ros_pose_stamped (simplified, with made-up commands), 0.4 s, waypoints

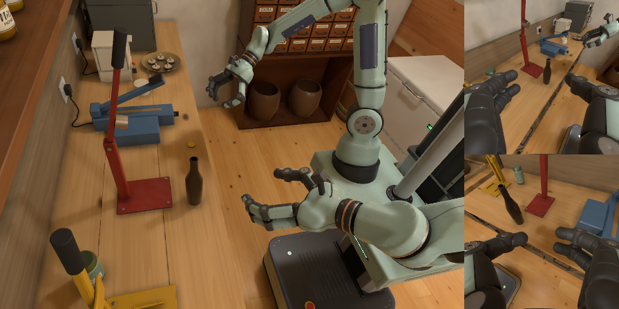R 549 -418 255, 66 40 -64, 44 -89 -10, 45, tips 0 -35 160, 15 32 160, -15 32 160. L 543 80 385, 50 -74 -45, -81 -59 7, 89, tips 0 56 177, 15 -55 178, -15 -55 178. Camera 756 436 909, -22 -65 -72, -97 23 9
right_pose: {position: {x: 0.5491, y: -0.4185, z: 0.2554}, orientation: {x: -0.887, y: -0.184, z: -0.400, w: 0.142}}
right_gripper: {position: 0.0449}
right_thumb: {thumb_x: 0.0000, thumb_y: -0.0355, thumb_z: 0.1602}
right_index: {index_x: 0.0152, index_y: 0.0320, index_z: 0.1602}
right_middle: {middle_x: -0.0152, middle_y: 0.0320, middle_z: 0.1602}
left_pose: {position: {x: 0.5430, y: 0.0803, z: 0.3849}, orientation: {x: 0.768, y: -0.370, z: 0.452, w: 0.263}}
left_gripper: {position: 0.0887}
left_thumb: {thumb_x: 0.0000, thumb_y: 0.0564, thumb_z: 0.1768}
left_index: {index_x: 0.0152, index_y: -0.0548, index_z: 0.1784}
left_middle: {middle_x: -0.0152, middle_y: -0.0548, middle_z: 0.1784}

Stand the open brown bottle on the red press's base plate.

right_pose: {position: {x: 0.5682, y: -0.4291, z: 0.2068}, orientation: {x: -0.924, y: -0.123, z: -0.352, w: 0.085}}
right_gripper: {position: 0.0426}
right_thumb: {thumb_x: 0.0000, thumb_y: -0.0343, thumb_z: 0.1593}
right_index: {index_x: 0.0152, index_y: 0.0308, index_z: 0.1597}
right_middle: {middle_x: -0.0152, middle_y: 0.0308, middle_z: 0.1597}
left_pose: {position: {x: 0.5643, y: 0.0289, z: 0.3479}, orientation: {x: 0.794, y: -0.370, z: 0.423, w: 0.232}}
left_gripper: {position: 0.0901}
left_thumb: {thumb_x: 0.0000, thumb_y: 0.0561, thumb_z: 0.1769}
left_index: {index_x: 0.0152, index_y: -0.0559, index_z: 0.1783}
left_middle: {middle_x: -0.0152, middle_y: -0.0559, middle_z: 0.1783}
